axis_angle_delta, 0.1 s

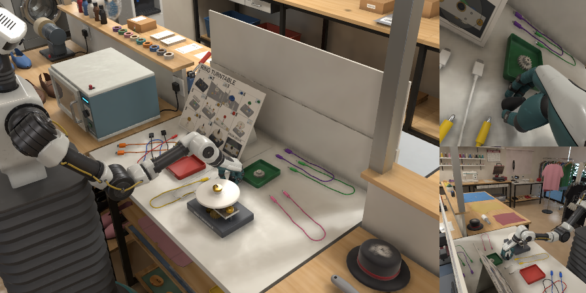R 626 -223 875, 0 0 -100, 100 -9 0, 19, tips 15 29 124, 24 63 125, 6 63 125, -10 43 55, -22 42 51. Camera -87 -1423 1955, 41 73 -55, 86 -51 -5

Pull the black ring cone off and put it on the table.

position: 0.0 0.0 0.0; gripper: 2.7; thumb: 0.0 -0.5 0.0; index: 0.0 0.5 0.0; middle: 0.0 0.5 0.0; ring: 0.0 0.0 0.0; little: 0.0 0.0 0.0
